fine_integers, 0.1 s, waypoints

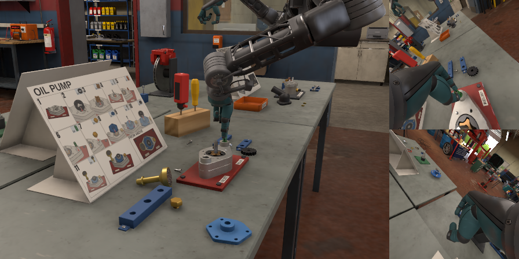R 441 -417 388, 1 -1 -100, 100 2 1, 13, tips 17 27 107, 17 67 108, 6 43 74, -10 41 66. L 368 427 96, 0 1 -100, 10 99 1, 3, tips 14 -33 125, 16 -57 126, 7 -44 68, -10 -42 60. Base. Camera 397 1468 417, 6 -96 -29, -100 -6 1
44082,-41737,38799,21977,22340,8,1251,1721,2743,10656,1728,6654,10774,640,4335,7426,-988,4053,6592,36774,42705,9642,-1599,-31345,-99,270,1442,-3264,12450,1590,-5669,12596,667,-4398,6815,-980,-4192,6049,0,0,0

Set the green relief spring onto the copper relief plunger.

44071,-41744,38786,21977,22341,6,1251,1721,2743,10656,1728,6654,10774,640,4334,7426,-988,4053,6592,36770,42728,8748,-1591,-31348,-109,0,1494,-3884,12276,1689,-5053,12404,666,-4398,6826,-977,-4182,5996,1,1,0
